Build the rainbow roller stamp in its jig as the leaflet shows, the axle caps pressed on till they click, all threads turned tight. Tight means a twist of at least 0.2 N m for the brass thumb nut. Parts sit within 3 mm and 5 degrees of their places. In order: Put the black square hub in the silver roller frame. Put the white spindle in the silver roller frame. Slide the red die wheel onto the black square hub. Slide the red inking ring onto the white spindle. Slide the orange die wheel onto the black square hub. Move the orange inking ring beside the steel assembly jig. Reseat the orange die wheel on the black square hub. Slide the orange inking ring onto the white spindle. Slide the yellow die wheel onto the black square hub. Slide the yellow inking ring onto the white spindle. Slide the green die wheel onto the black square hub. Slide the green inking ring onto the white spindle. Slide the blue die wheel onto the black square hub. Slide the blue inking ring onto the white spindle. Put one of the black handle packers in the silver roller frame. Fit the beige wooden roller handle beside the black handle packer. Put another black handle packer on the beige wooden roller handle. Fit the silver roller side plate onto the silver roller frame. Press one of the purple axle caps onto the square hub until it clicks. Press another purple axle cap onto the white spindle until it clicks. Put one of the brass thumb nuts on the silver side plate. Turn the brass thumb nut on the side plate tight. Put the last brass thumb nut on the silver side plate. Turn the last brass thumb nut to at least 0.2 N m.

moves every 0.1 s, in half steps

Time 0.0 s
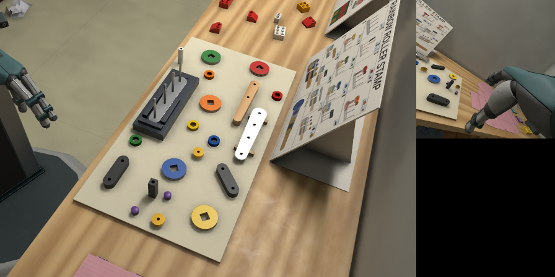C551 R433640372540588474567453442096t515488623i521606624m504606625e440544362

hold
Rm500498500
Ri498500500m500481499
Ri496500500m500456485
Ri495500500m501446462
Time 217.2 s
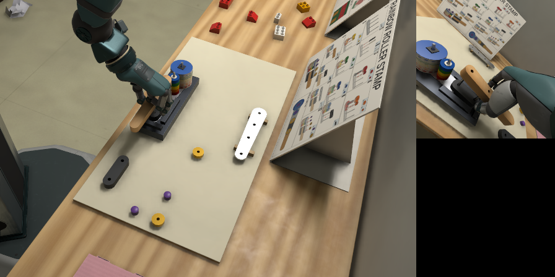C551 R483670408502600504594499466017t515524624i516569625m507544561e475533406

Ri500503500m499499515
Rm499501515
Ri500501500m500502513
Rm500502511
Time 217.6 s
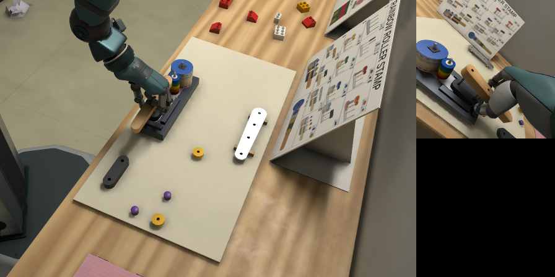C551 R482670408503600503594498466020t515522624i516571625m506543570e475532406

Rm500502511
R500518506t500497500i499503500m499503512
R500508506m499503513
R501496507i500502500m499503513
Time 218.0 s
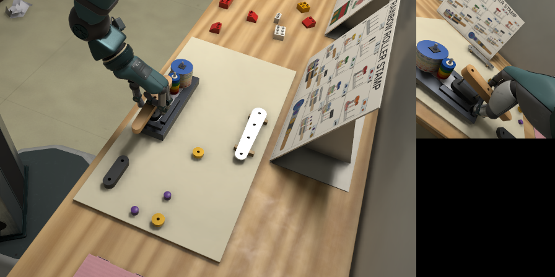C551 R482669408502600503594499466023t515520624i515574625m506543574e475532405

R502482505m500503512
R502472505m500503509
R502464505m500500499
R501464507502502501500m500498492
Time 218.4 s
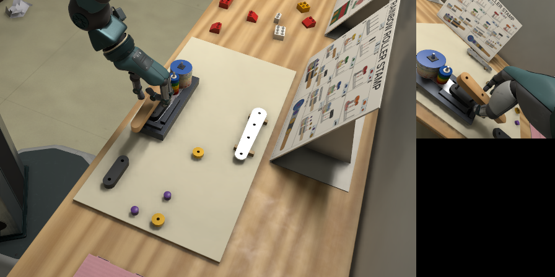C551 R482662409502600504594500466025t515520624i515574625m506545582e474526406

R507476516507504499500m500498491
R512490529510506496500
R515498536513508494500
R514504534513508494500t501504500i500496500
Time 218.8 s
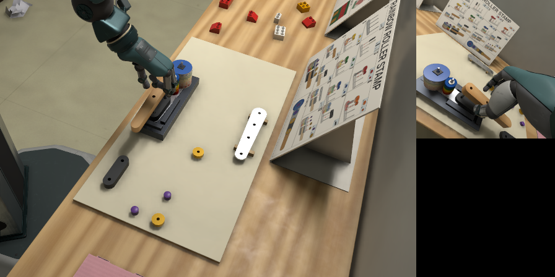C551 R485660415505599512592500461024t515520624i515574625m506543575e475523411

R509510521508506497500
R504514510t500504500i500496500
R502508505503500499500t500503500i500496500
R501502503t500503500i500496500
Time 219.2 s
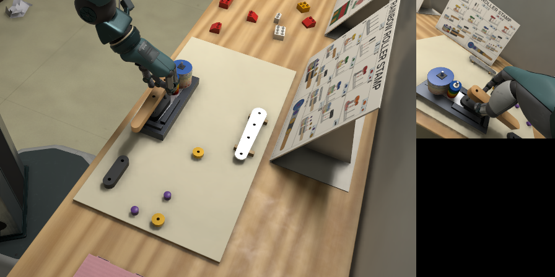C551 R486662417506599515591500460017t515524624i516569625m506543575e476525413

R500500500500500500500i500496500
Rt500503500i500495500
Rt500503500
Rt500503500i500495500
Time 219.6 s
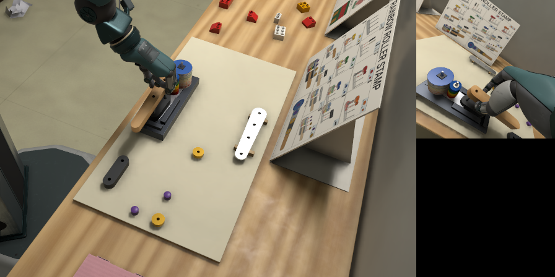C551 R486662417506599515591500460012t516527624i516565626m506543575e476525413

Rt499500500i500498499
Rt500505499i500494498m500500498
Rt501509498i501490497m500500497
Rt501511497i501490497m500500497
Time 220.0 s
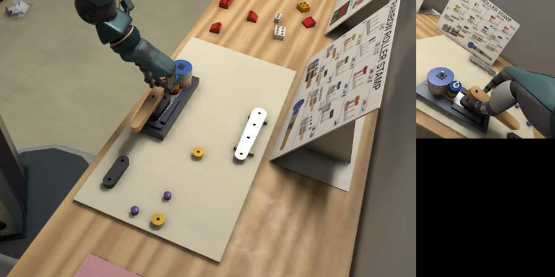C551 R486662417506599515591500460011t515527624i515563625m506544572e476525413

Rt501512497i502489497m500500497
Rm500500497
R500502500m500500497
Rm500500497
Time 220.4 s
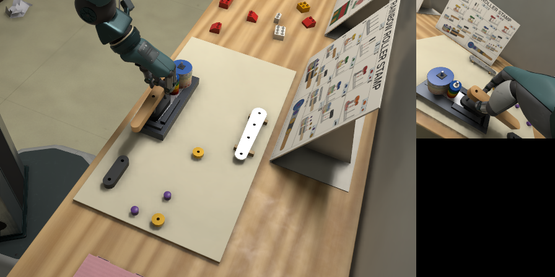C551 R486662417506599515591500460010t516528624i516563625m506544569e476525413

R500502500
R498504499m500500497
hold
R499504502m500500497
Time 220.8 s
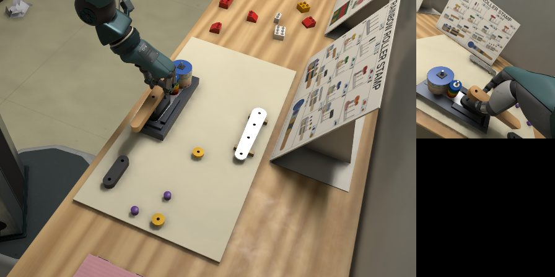C551 R486663417506599515591500460010t516528624i516563625m506544566e476526413

R501506503
R500508500i501489497m500501498
R500510500
R500512500
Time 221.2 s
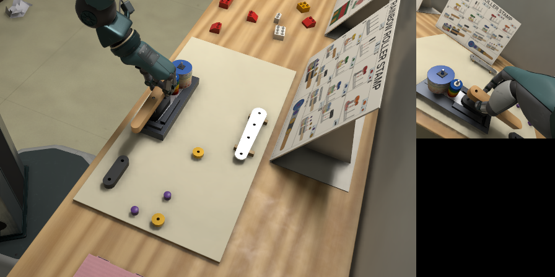C551 R486664417506599515591500460011t516528624i516563625m506545563e476527413

R500514500
R500516500
R500516500
R500516500
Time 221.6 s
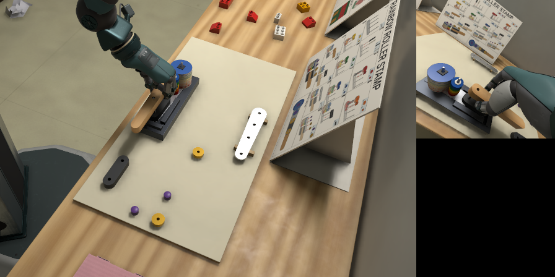C551 R486667417506599515591500460011t516528624i516563625m506545563e477530413

R500516500
R500516500
R498512499
R498510499
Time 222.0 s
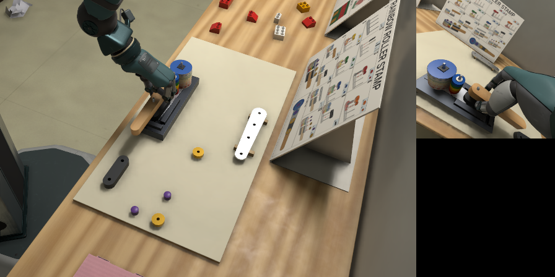C551 R486670417506599515591500460011t516528624i516563625m506545563e477533413

R500510500
R500510500
R500510500
hold
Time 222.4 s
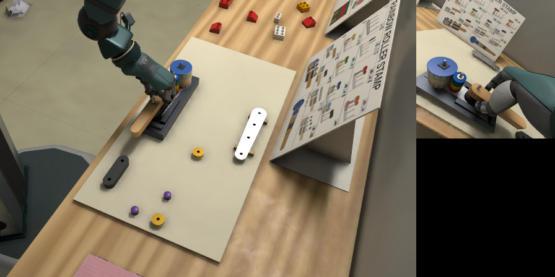C551 R486672417506599515591500460011t516528624i516563625m506545563e477535413

hold
Rt500509498i501490497
Rt500504499i500496499
Rt500499500i500501500
Rt500497500i500503500
Rt500496500i500504500
Rt500495500i500506500m500499503
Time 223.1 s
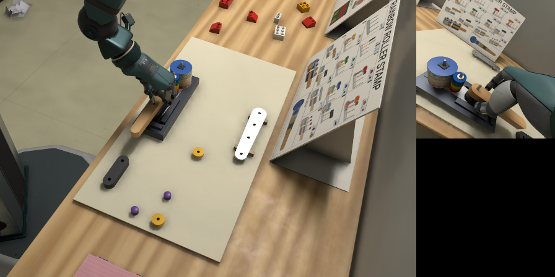C551 R486672417506599515591500460015t515525624i515567625m506545563e477535413

Rt500497500m500500504
Rm500500506
Rm500500506
Rm500500502
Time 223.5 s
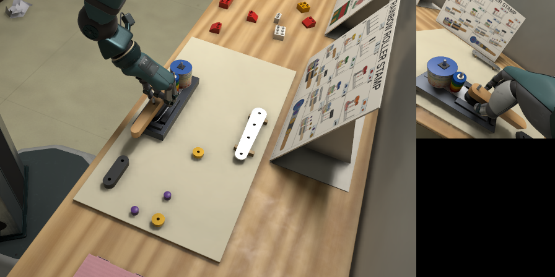C551 R486672417506599515591500460020t515522624i515571625m506544570e477535413

Rm500500502
Rm500500502
hold
Rm500500502
Rm500500502
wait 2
R501494503m500500501
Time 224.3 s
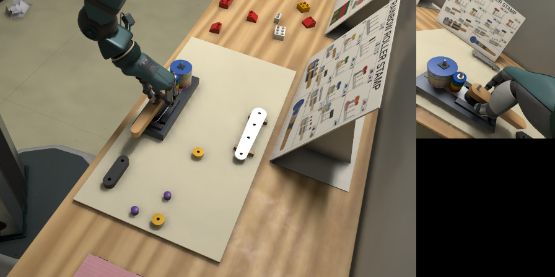C551 R486672417506599515591500460020t515522624i515572625m506544574e477535413

R502488505t500504500i500495500
R501486507
R501488507500498500500i500495500
Rt500503500i500495500
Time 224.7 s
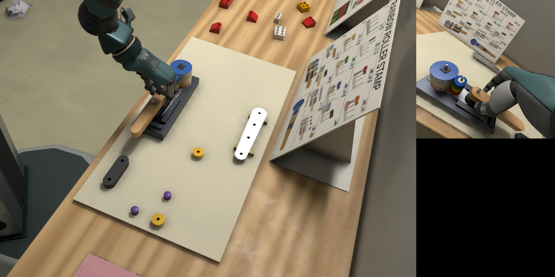C551 R486669418506599515592500461014t516526624i515566626m506544574e477532414

Rt500503500i500495500
R500498500i500495500
Rt500501500i500496499
Rt500507498i501491497m500500498
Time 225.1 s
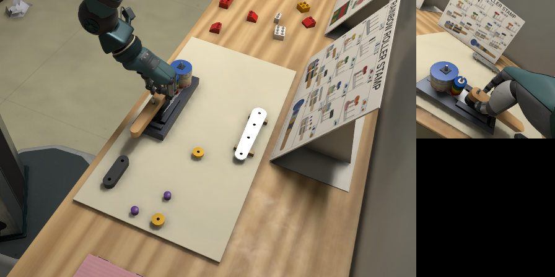C551 R486669418506599515592500461012t515527624i515564626m506544574e477532414

Rt501514496i502486495m500500497
R500500500t501516496i502485495m500500497
Rm500500497
Rm500500497
Rm500500497
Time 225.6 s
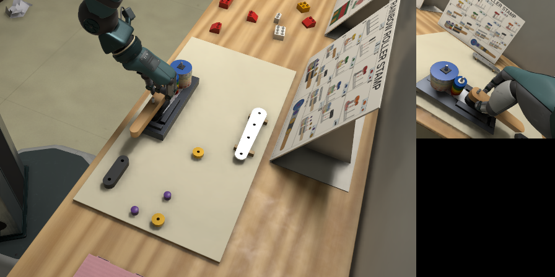C551 R486669418506599515592500461010t516528624i515563625m506544570e477532414

Rm500500497
R500502500
R500506500m500500497
R500508500
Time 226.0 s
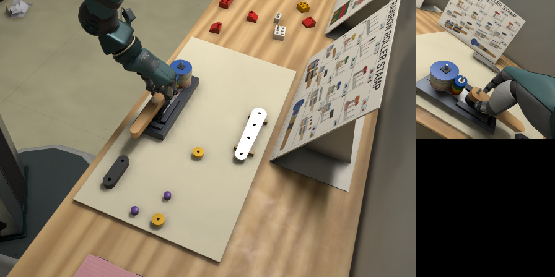C551 R486670418506599515592500461010t515528624i515563625m507544566e477533414

R500508500m500500497
R500508500
R500508500
R500508500m500501499
